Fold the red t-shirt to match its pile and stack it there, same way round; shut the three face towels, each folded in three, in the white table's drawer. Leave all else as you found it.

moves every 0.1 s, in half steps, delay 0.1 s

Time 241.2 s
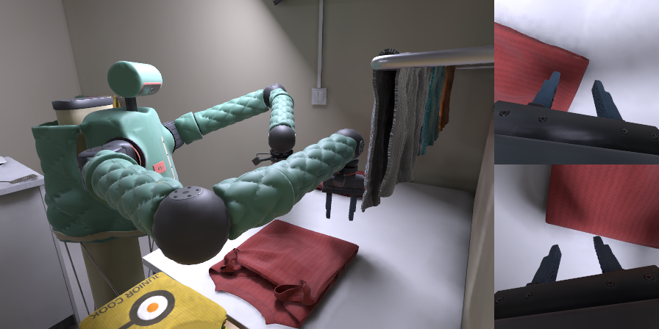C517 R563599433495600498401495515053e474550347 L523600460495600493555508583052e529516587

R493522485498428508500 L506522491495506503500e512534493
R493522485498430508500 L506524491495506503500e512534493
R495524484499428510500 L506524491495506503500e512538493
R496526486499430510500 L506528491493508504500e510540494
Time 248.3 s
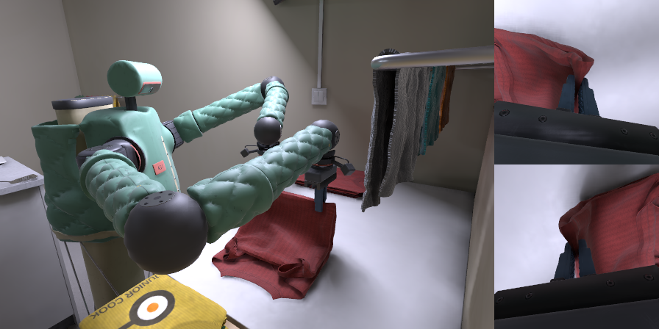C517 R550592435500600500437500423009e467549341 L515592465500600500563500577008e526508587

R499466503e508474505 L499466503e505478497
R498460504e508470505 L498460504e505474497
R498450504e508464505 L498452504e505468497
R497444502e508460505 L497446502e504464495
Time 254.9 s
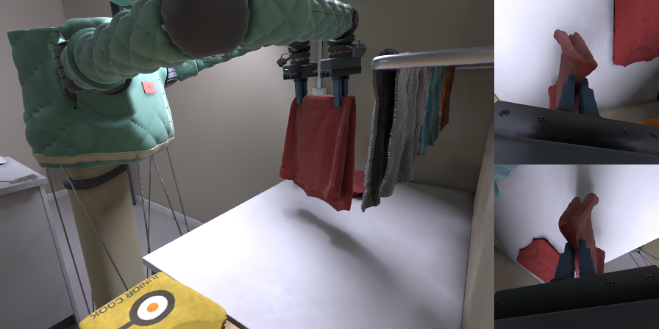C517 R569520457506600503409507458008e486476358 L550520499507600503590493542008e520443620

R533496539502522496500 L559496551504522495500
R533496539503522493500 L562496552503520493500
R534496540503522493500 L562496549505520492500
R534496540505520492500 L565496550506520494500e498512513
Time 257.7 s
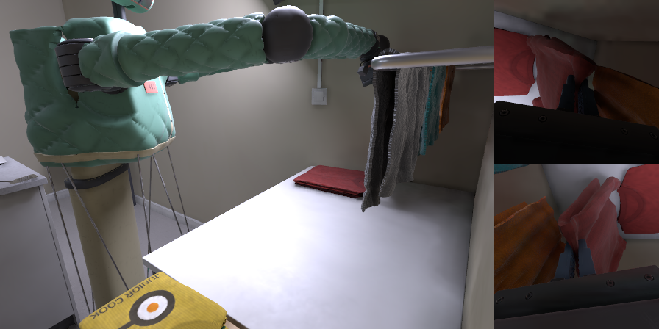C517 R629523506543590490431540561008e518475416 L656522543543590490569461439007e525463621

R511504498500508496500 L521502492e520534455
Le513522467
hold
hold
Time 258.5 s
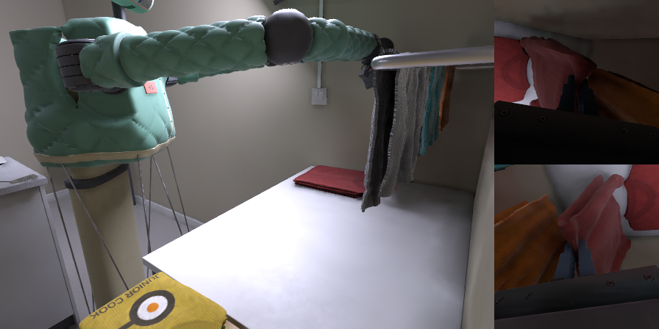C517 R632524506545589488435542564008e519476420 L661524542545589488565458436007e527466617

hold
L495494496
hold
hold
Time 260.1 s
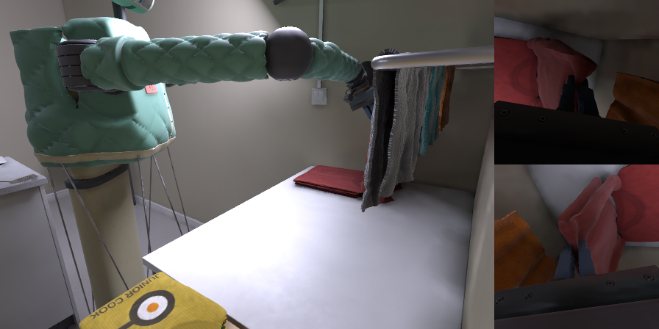C517 R622544514547587486437544564008e519484420 L651544550548587485563455437007e522474631

R452520536498502497500 L452518536497502495500e482518539
R453520535496502498500 L453518535497502495500
R456520531495502496500 L457520533495502496500
R458522530497502495500e507514531 L459524532495502496500
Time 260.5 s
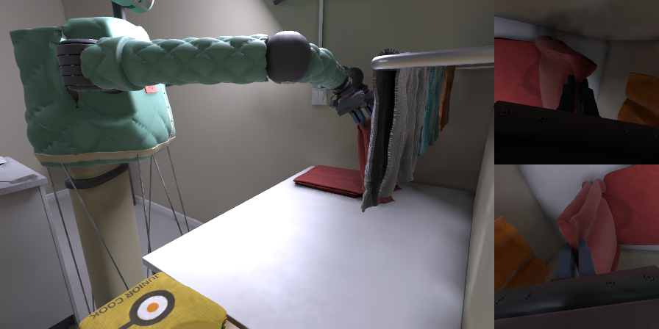C517 R611549523550585482439549563008e520487423 L640549559550585482560451437007e514476646

R458524530497502495500e507516531 L457526533497500495500e480524533
R459524532495502496500 L456526531497500495500e481522530
R459526532495502496500 L459522529497502495500e482516528
R459532529497502495500 L459532529497502495500
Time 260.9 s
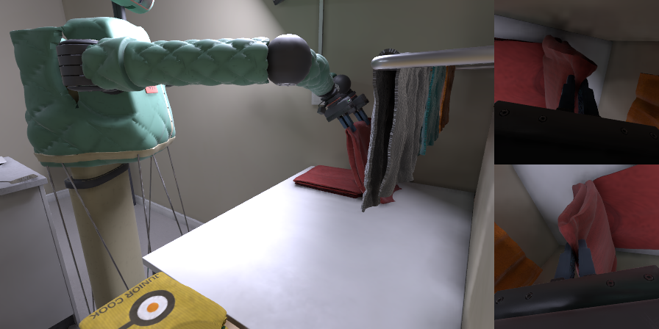C517 R604554529552583480441552562008e521488426 L633554565553582480559447438007e508477654

R461530528497500495500 L462530530497502495500
R459534529497500495500 L461534528498502497500
R463534527497502495500 L462536526496502498500
R464534526498502497500 L463538527495500496500
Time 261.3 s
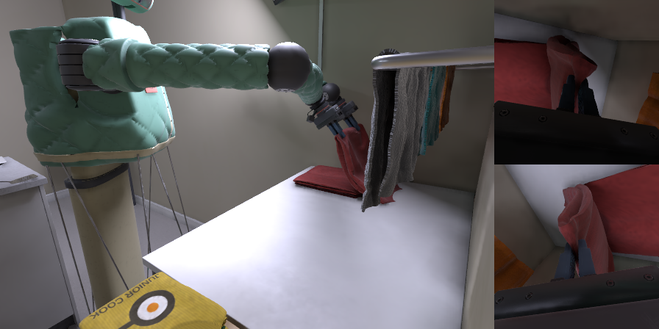C517 R595563536555580477444556561008e521493432 L624563572555580477556444439007e500482663

R463536527498502497500 L463538527497502495500
R463538527495502496500 L464536526497502495500
R462540526e504526545 L464538526
R464536526497500495500e502526541 L464538526498502497500e488522514
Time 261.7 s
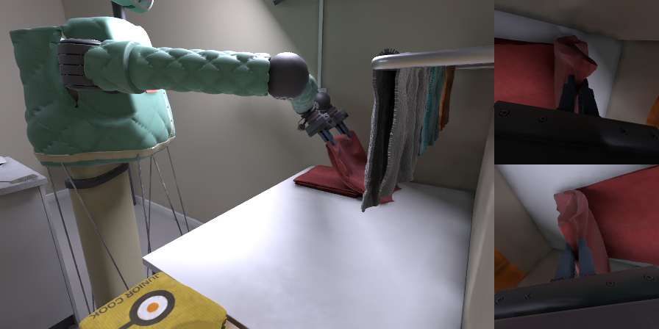C517 R589571541556578474446559560008e522497436 L618570577557578475554441440007e495486669

R464536526497500495500e500530539 L464538526497502495500e485520514
R463538524497502495500 L464538526497500495500
R464536526498502497500 L463536524497500495500
R464538526497502495500 L464538526497502495500
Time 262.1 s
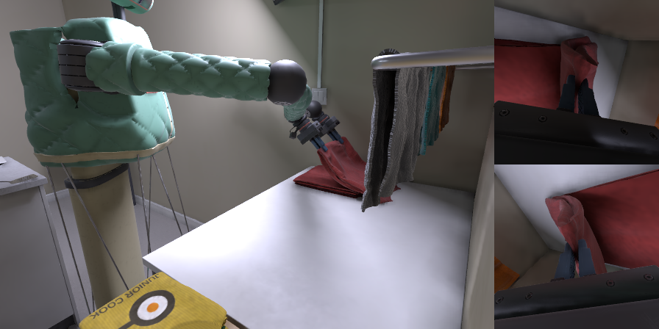C517 R581580548559576472448562559008e522502444 L610580583560575473551438441007e487491675

R464538526497502495500 L464538526495502496500
R463538527495500496500 L463538524
R465538523495500496500e496530547 L466538525498502497500
R466538525497502495500e495530550 L464540526497502495500
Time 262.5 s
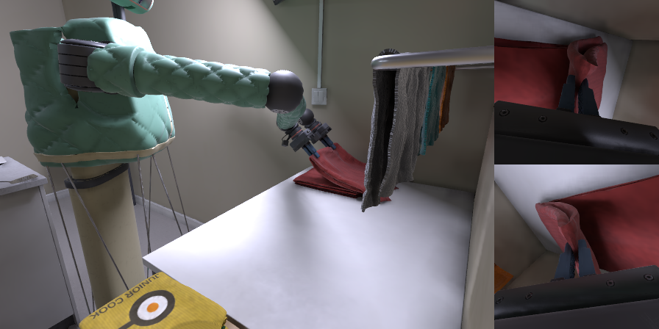C517 R575588553561574470450565558008e521507449 L604588588561574470550435442007e482494679

R466536525498502497500 L465538523497500495500
R463538527498500497500 L463538524498500497500
R464536526498500497500 L463538524498502497500
R464538526498502497500 L465538528497502495500
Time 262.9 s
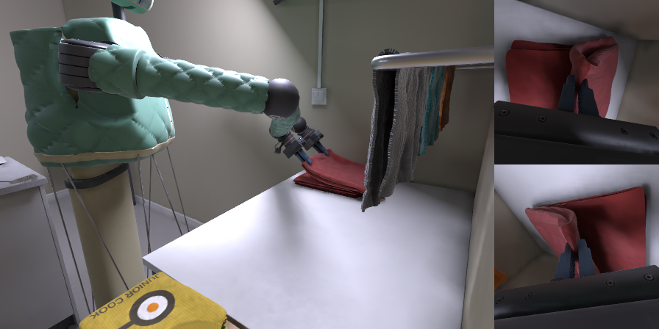C517 R567597559563571468453567557008e520514458 L596597595563571468547433443007e474500684

R464536526498502497500 L466538525
R472528519e491526543 L472530519499500498500
R478520513499500498500 L478520513499500498500
R487508506 L487508506
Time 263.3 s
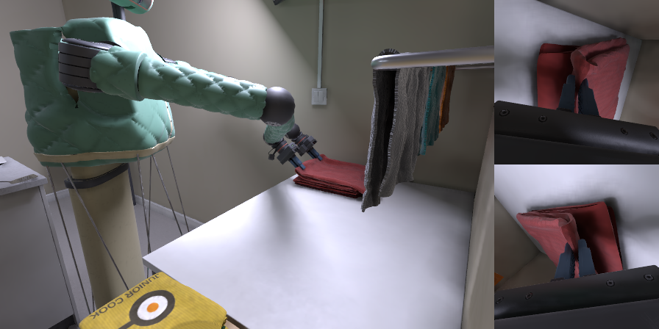C517 R562604563564570467454569556008e518518464 L591604599564569467546431444007e469503686

hold
hold
hold
hold
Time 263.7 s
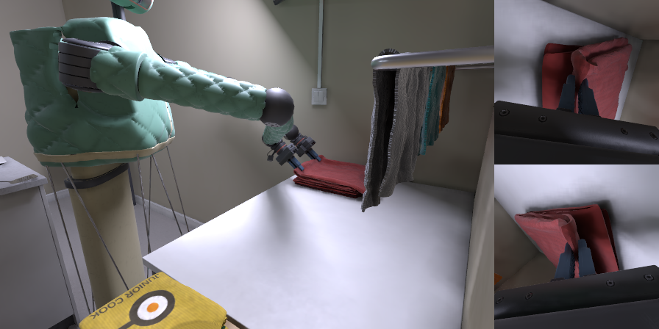C517 R561605564564570467454569556008e518519465 L590605600564569467545431444007e468504687

hold
L495496499
R495494499
hold
R496496498 L496498498
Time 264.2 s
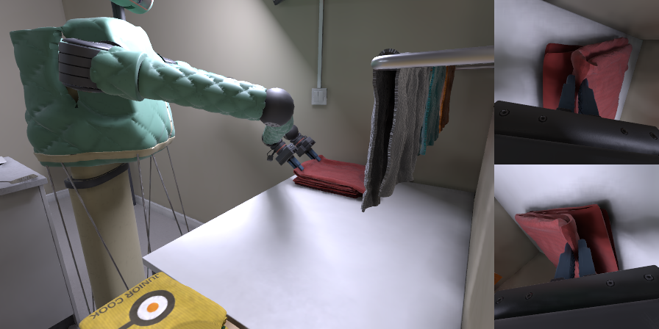C517 R560605564564570467454569556008e518519465 L590605600564569467545431444007e468504687

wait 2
R497498502 L496498500
R491498505 L491498505
R489500509 L489502509
R487502513 L487504513
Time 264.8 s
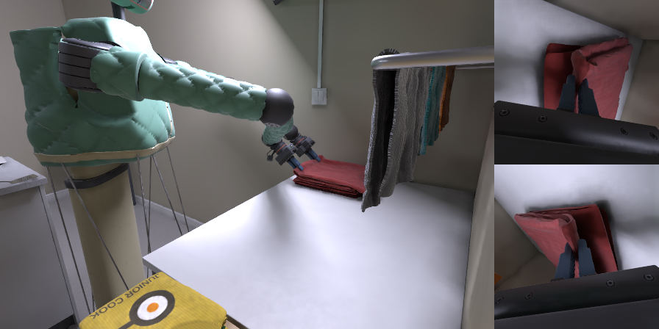C517 R560605565564570467454569556008e518519466 L589605601564569467545431444007e467504688

R487506513 L487506513
R487508513 L486506511
R489510509 L488508507
R488510507 L490510506
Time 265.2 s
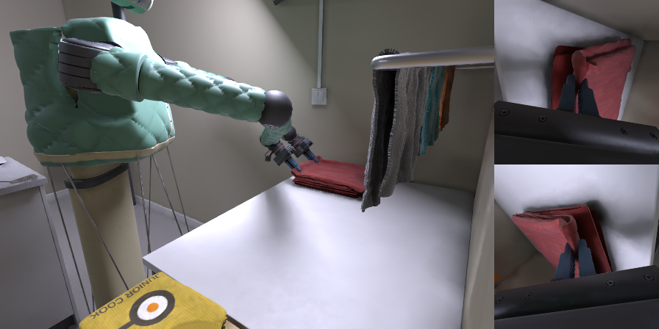C517 R558607568564569467454569556008e517521469 L587607603564569467545431444007e465504689

R491508505 L491508505
R493504504 L490506503
L494502501
hold
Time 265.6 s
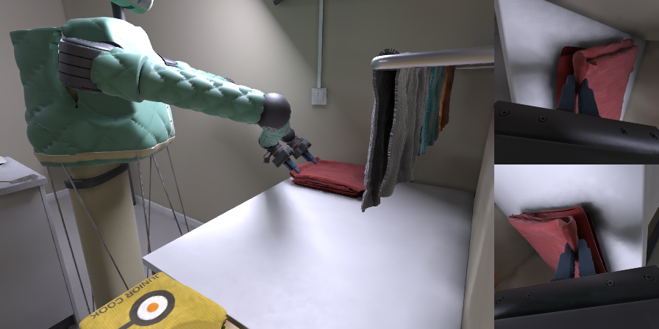C517 R557609569564569466454569556008e516523470 L586609605564569467545431444007e464505689

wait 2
R496498498500500500508
hold
R497496499500500500510 L496496498500500500510
R496494500 L496496500
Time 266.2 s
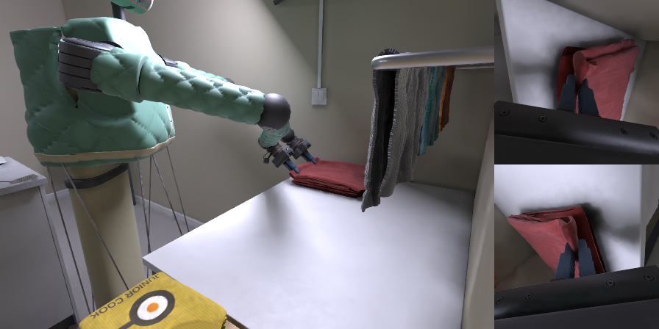C517 R556609569564570467454569556008e516523470 L585609605564569467545431444007e464505689

R494492501500500500520 L494494501500500500520
R492492502 L492492502
R487484506499500498504 L486482504500500500504
R476468510e500492519 L473468509
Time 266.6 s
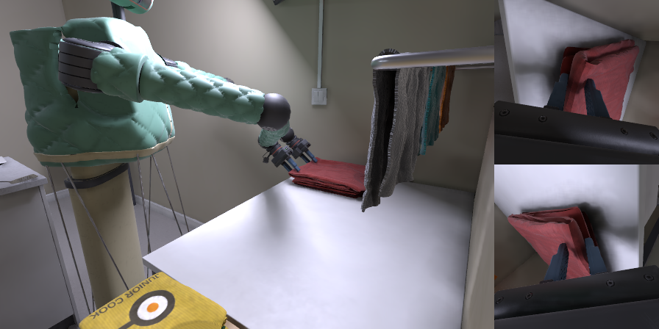C517 R555608570564570466454569556033e516523471 L585609605564569467545431444032e462504690

R466456513e501484518 L463458513
R462454514e501486513 L462456514
R463458513500500500505e500490516 L463458513500500500505
R467460511e500492516 L464460510
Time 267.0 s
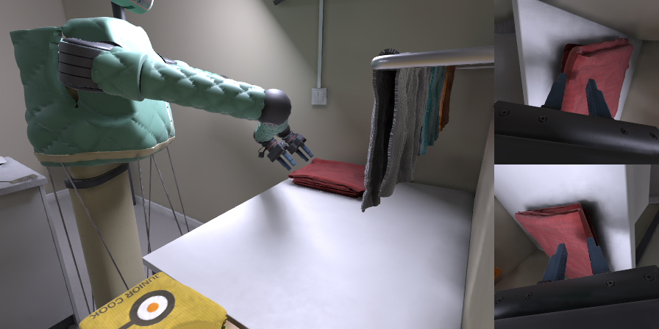C517 R550601572564569466455569556032e517519472 L579602608564569467545431444032e456500694

R467458511e500488516 L466458509
R464458510 L465460507
R467462508500502500503 L466464506500500500504
R473470505 L471472506
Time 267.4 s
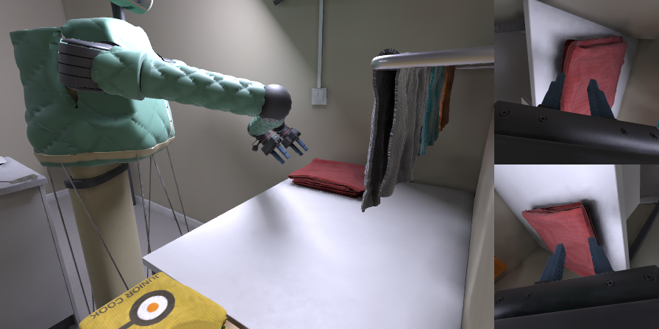C517 R543593575564569466454569556037e517516473 L572594610564569467546431444037e448496698

R482480501500500500500 L480480502
R491490501
hold
hold
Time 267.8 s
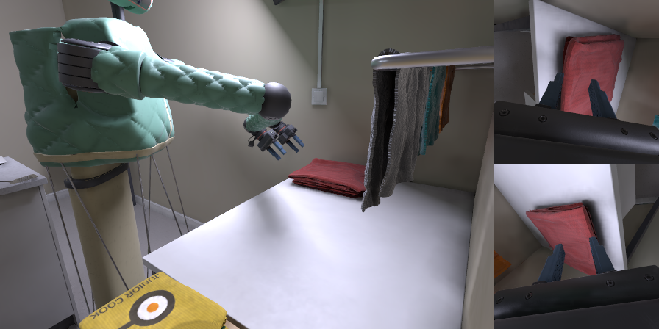C517 R539589576564569466454569556040e517515474 L568590612564569467546431444041e444494699

hold
R494486487505506504500 L493496492499502498500
R492472475510512508500 L486496485497504499503
R490458460514518512500 L482496474496506500500
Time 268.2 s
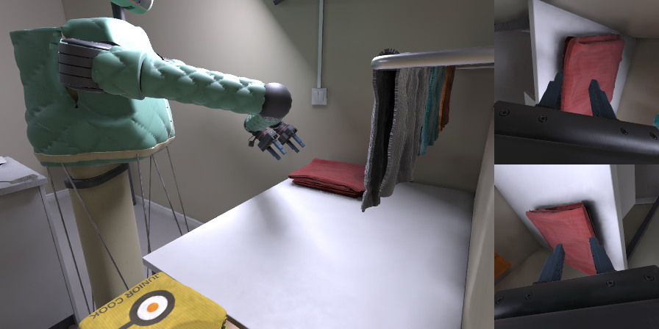C517 R539589575562570466454568557040e518515473 L568590611564569466545430444041e443494699

R486450450518524517500e508486448 L478496464494506501504
R486446443519526519500e515452447 L476498456493506500500
R485444441519526519503e516430446 L475498454493508500500
R483446440519526519500e514424445 L477500453494508501500
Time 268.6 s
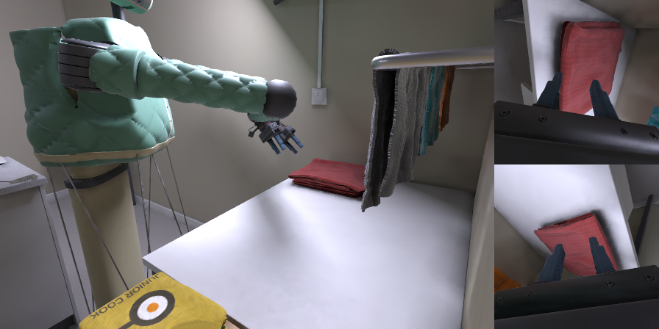C517 R537579566548581466457555572040e520511460 L564589605563567461543428445045e444495699

R482448439519528519500e509426438 L477498451494506501504
R481448437520528521500e502458426 L475498447493506500500
R479448434520528521500e495494414 L476498445493508500500
R479450431519528519500e490512410 L476500442493508500500
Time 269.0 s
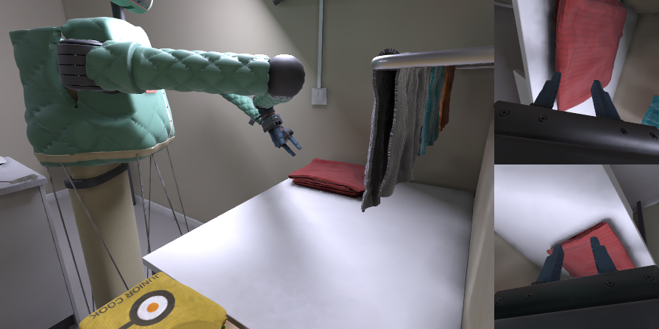C517 R534569553530591471466539585043e522497445 L560590595560566454541426447049e446496698

R478452429519528516500 L474500438493508500503
R478454429518530510500 L473502437491508501500
R475452428516534504500 L475504436491510501500
R474454427514534501500 L475508428490512499500
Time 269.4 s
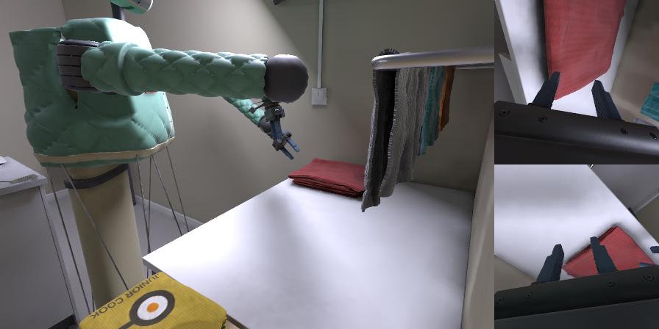C517 R530559539514597479481523595043e520499424 L556590583557563448538423449052e450499697

R472454423514534501500e473500413 L475512424488512500500
R473456421514534501500 L475516419488510500500
R472456419515536498500 L477518416490510499504
R470460415515536498500 L476522410490510499500
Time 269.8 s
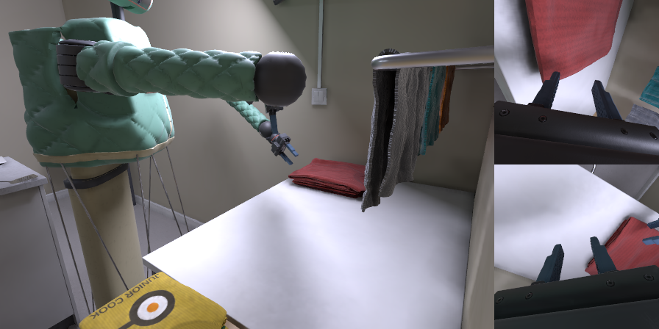C517 R525550523510599487505512599043e514499404 L552593567553558438534419452052e456505693

R468460416514534501500 L478520410490510499500
R472466430513528502500 L480518424491510501500
R479476450509520499500 L485512444493508500500
R489486474504510500500 L492504472
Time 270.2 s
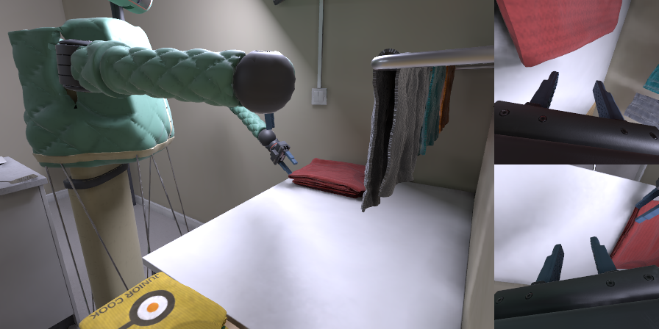C517 R520542507508600496529502596043e505500384 L548598550548554431530416455056e463516687

R495494491 L495502491
hold
hold
hold
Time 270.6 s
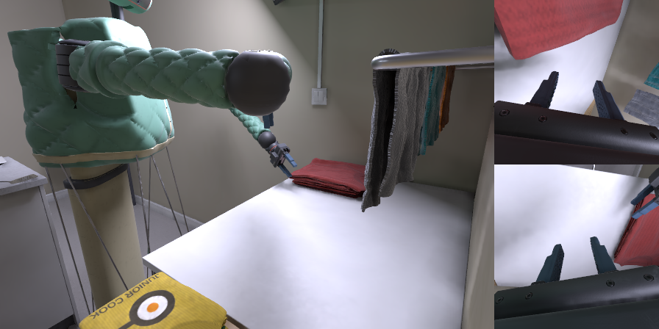C517 R519541504508600497533500594043e502500381 L547599546547553429529415456056e464519686

hold
R497498495 L498496497
R500498496 L498496497
R498498497
